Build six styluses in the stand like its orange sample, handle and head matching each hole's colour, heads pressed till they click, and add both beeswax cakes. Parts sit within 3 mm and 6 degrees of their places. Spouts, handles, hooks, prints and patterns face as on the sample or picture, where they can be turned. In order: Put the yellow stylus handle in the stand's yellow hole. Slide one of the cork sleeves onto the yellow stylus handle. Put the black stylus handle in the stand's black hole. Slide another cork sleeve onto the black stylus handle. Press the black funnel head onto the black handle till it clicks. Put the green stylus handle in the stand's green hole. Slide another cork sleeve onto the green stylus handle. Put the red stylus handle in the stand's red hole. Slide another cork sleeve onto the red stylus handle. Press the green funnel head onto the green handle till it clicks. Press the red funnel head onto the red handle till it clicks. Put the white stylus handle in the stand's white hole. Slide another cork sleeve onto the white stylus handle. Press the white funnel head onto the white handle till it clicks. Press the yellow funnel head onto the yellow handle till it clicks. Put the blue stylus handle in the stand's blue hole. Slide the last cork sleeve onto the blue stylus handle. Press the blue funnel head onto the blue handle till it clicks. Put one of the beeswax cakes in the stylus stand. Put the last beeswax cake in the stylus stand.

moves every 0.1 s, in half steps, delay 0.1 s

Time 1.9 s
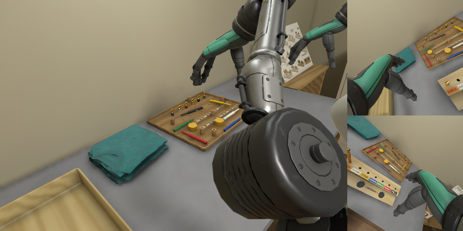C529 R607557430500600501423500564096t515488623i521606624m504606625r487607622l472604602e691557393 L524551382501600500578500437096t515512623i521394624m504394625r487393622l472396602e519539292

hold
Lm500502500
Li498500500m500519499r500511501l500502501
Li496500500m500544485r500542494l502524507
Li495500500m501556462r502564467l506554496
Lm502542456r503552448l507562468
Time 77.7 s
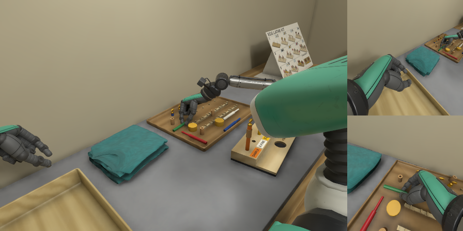C529 R502616451467588466428499569000t516536625i517557626m507543566r490541558l479540553e616584425 L420574348553582523539500408011t515472625i515435625m506456574r490460566l478461560e456576264

R500476500502496498500
R500462500505492497500t500508498i500493498m500501499r499501499l500501499
R502456498509488491500t501506499i500495499m500501501r499501501l500500501
R507452495514482488500i500494498m500501503l500500502
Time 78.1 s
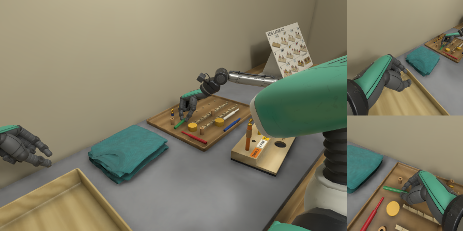C529 R502611451471590467425500566000t515536625i516557626m507544564r490541557l478541552e615583425 L420574348553582523539500408011t515472625i515435625m506456574r490460566l478461560e456576264

R513454494516478486500m500500503r500500502
R522456491520474487500r500500502l501500502
R530460489522474487500e507476497
R539468486522474487500e515476496
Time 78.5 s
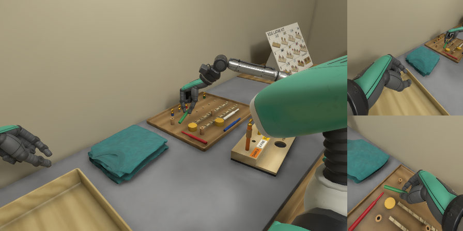C529 R507601449486597478414499550000t516536625i516557626m507544567r490542560l479541554e613577425 L420575348553582522539500408011t515472625i515435625m506456574r490460566l478461560e456576264

R543474485522472487500
R547480485522472489500
R549488484524472490500t501507498m500500501
R549490484524472492500t501508498i501493498m499500500
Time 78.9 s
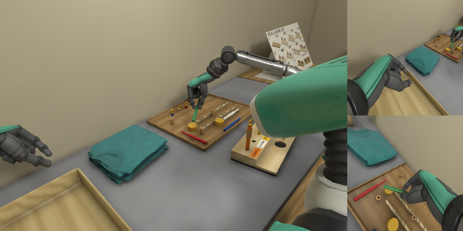C529 R517596446497600494405499532000t516536625i516557626m507544567r490542560l479541555e619575424 L420575348553582523539500408011t515472625i515435625m506456574r490460566l478461560e456576264

R549490484523474494500t501509497i501492497m500500499r500500499l500500499
R551490484525474494500t502510497i502491497m500500498r500500498l500500498
R551490484525472496500t502511497i502490497m500500497r500501497
R550490482525472498500t502510497l500501498
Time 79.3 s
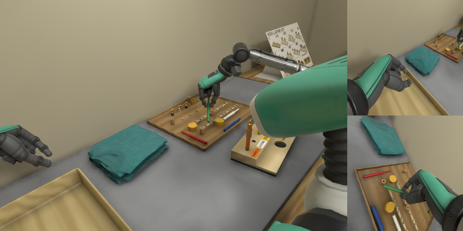C529 R527595444501599511401499514000t516536625i516557626m506544566r490542559l478541553e626575423 L420575348553582523539500408011t515472625i515435625m506456574r490460566l478461560e456576264

R552490482525474498500m500501498r500501498
R551490484524474500500m500501498l500501499
R551490484524472500500
R553490484524472502500t501508497i501491497
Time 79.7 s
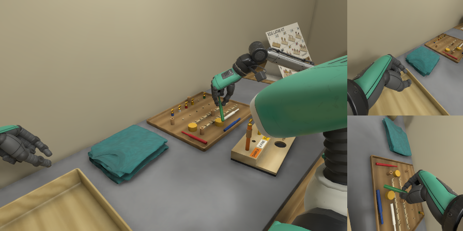C529 R538593441497596529400499494000t517537625i516557626m506545563r490543557l478542552e638577419 L420574348553582523539500408011t515472625i515435625m506456574r490460566l478461560e456576264

R553490484524474504500i501492497m500499501
R553492484524474504500t501507498m500499502r500500501l501499501
R553492484523474506500t500506498i500494498m500499503r500499502
R553492484523474508500m500500503r500499503l501499502
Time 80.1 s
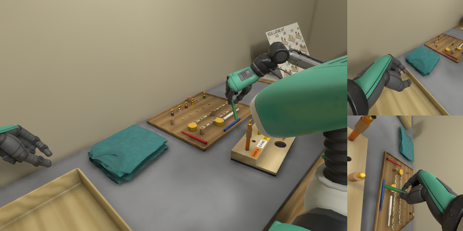C529 R549591438487588545403500474000t517536625i516557626m506544564r490543557l478541552e650581413 L420574348553582523539500408011t515472625i515435625m506456574r490460566l478461560e456576264

R555492485523472508500t501506498
R555494485523472510500m500500502l500499502
R555492487522474512500e556532440
R555492487522474512500
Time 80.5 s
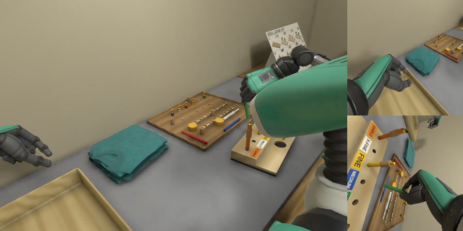C529 R560589435471577556411499455000t517536625i516557626m506544567r490542560l478540554e664585401 L420575348553582523539500408011t515472625i515435625m506456574r490460566l478461560e456576264

R555492489520472513500t500508498i501492498l501500500
R555494489520472513500t500509498m500500499r500500499l501501499
R555494489520472515500i502490497m500500498r500501498l500501498
R555494489518474515500t501510497m500500497
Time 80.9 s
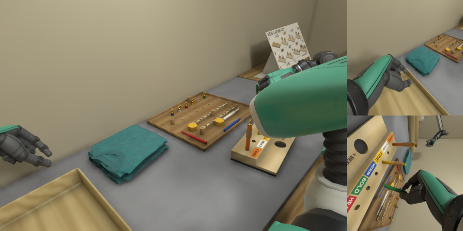C529 R572586432449562560424499436000t516536625i516557626m506544567r490542559l479541553e675595383 L420574348553582523539500408011t515472625i515435625m506456574r490460566l478461560e456576264

R554496490518474515500m500500497r500501498l500501498
R546508493516476515500r500501498
R533522495512480514500m500501498e501540466
R519528497507486509500e500530476
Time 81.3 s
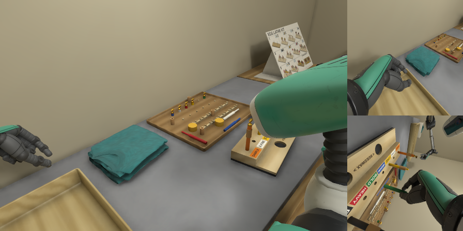C529 R581588430433548556436500423000t517537625i516557626m506544564r490543557l478542552e677604373 L420574348553582523539500408011t515472625i515435625m506456574r490460566l478461560e456576264

R506528499503492505500t501507498i501492497e498520486
R502518500t500505499i500494498m500499502r500499502l500499501e499506494
Rm500499503l501499502
R500500500500500500500t500506498m500499504r500499503
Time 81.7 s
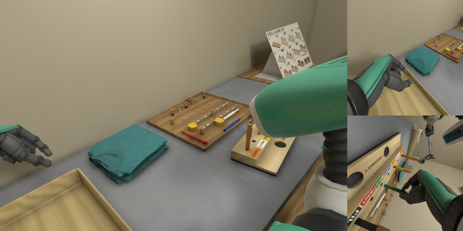C529 R582592430429545554439499421000t517536625i516557626m506544564r490543557l478541552e677607370 L420574348553582523539500408011t515472625i515435625m506456574r490460566l478461560e456576264

Rl501499502
hold
R500500498500500498500
R500502498501500494500
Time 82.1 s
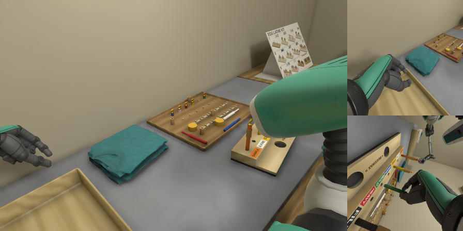C529 R582592430430546554439500421000t517536625i516557626m506544567r490542560l479540554e677607370 L420574348553582523539500408011t515472625i515435625m506456574r490460566l478461560e456576264

R500504500501500492500
R500506500501500494500
R500508500501500496500
R500510498
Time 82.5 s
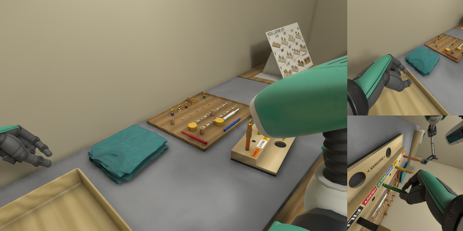C529 R582593430431548555439503421000t517536625i516557626m506544567r490542560l479540554e677606371 L420575348553582523539500408011t515472625i515435625m506456574r490460566l478461560e456576264

R500508498
R500506500
R500504500
hold
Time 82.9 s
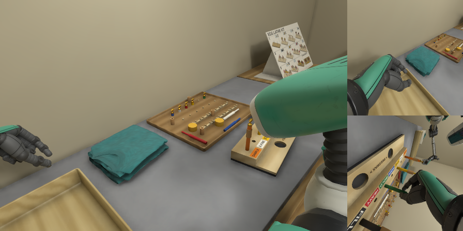C529 R582595430432548555439503421000t517536625i516557626m506544567r490542560l479540554e677606370 L420574348553582523539500408011t515472625i515435625m506456574r490460566l478461560e456576264

hold
R500500500
R500504500
R500510500
R500516498
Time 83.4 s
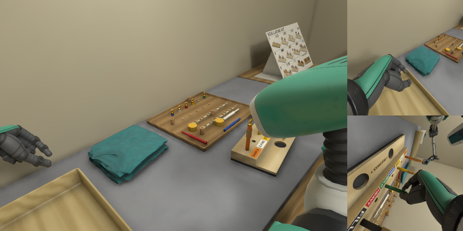C529 R582595430432548555439503421000t517536625i516557626m506544567r490542560l479540554e677606370 L420575348553582523539500408011t515472625i515435625m506456574r490460566l478461560e456576264

R500520498
R500520500
R502518500
R502514500
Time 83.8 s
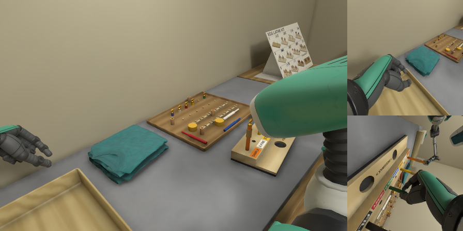C529 R582600430432548555439503421000t517536625i516557626m506544567r490542560l479540554e678607368 L420575348553582523539500408011t515472625i515435625m506456574r490460566l478461560e456576264

R500510500
hold
hold
hold
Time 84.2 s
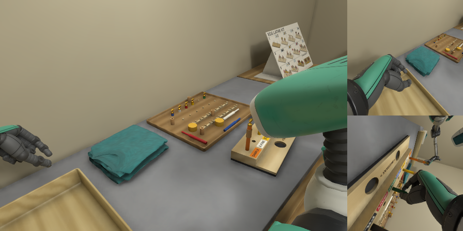C529 R582602430432548555439503421000t516536625i516557626m506544567r490542560l479540554e678607367 L420575348553582523539500408011t515472625i515435625m506456574r490460566l478461560e456576264

Rt500503499i500497499
R502500498t499500500i500499500
Rt500499500i500501500
Rt500498500i500502500
Rt501498500i500502500
Rt500497500i499503500
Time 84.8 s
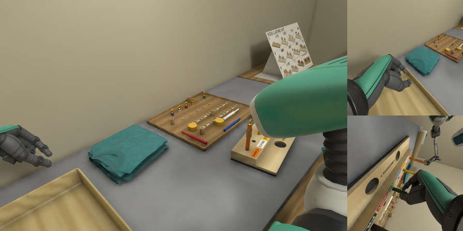C529 R582602430432548555439503421003t516534625i516559626m506544567r490542560l479540554e678607367 L420575348553582523539500408011t515472625i515435625m506456574r490460566l478461560e456576264

Rt500493500i499508500m500500502r500500502l500500502
Ri499508499m500499504l500499504
Rt499495499m500500505r499500503
Rm500499503
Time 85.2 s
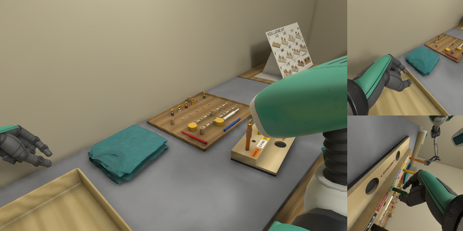C529 R582602430432548555439503421012t516528625i515566626m507543570r490542562l479539557e678607367 L420575348553582523539500408011t515472625i515435625m506456574r490460566l478461560e456576264

Rt499499500i500501500m500500502r500500502l500500502
Rm500500502r500500502
hold
R502498498r500499501
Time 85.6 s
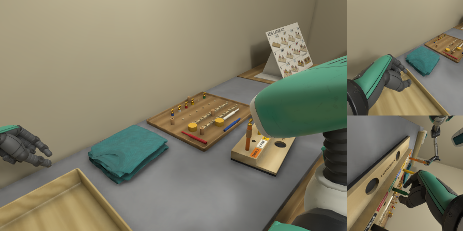C529 R582602430432548555439503421015t515526624i515567625m507543573r490542564l478539559e678607367 L420575348553582523539500408011t515472625i515435625m506456574r490460566l478461560e456576264

Rr500499501
hold
R505496495r500499501
R514492488
